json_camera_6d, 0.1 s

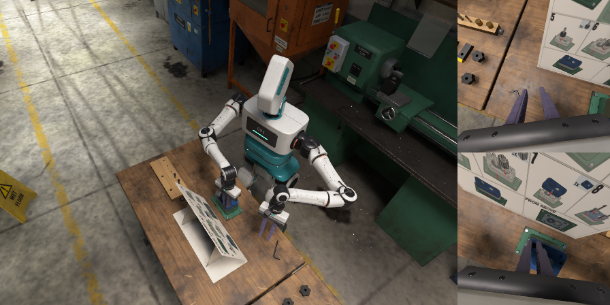R -10 265 1555, -4 67 74, -75 -52 42, 12. L 170 391 1418, -21 84 50, -86 -41 32, 32. Base. Camera 2310, 4 -66 -75
{"right": {"position": [-0.010, 0.265, 1.555], "rotation": [-0.663, 0.537, -0.521, -0.747, -0.515, 0.420], "gripper": 0.012}, "left": {"position": [0.170, 0.391, 1.418], "rotation": [-0.473, 0.363, -0.803, -0.855, -0.408, 0.319], "gripper": 0.032}, "base": [0.000, 0.000, 0.000]}

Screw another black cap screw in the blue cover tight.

{"right": {"position": [-0.011, 0.265, 1.555], "rotation": [-0.942, 0.219, -0.253, -0.332, -0.712, 0.618], "gripper": 0.022}, "left": {"position": [0.169, 0.391, 1.418], "rotation": [-0.473, 0.362, -0.803, -0.855, -0.408, 0.319], "gripper": 0.032}, "base": [0.000, 0.000, 0.000]}
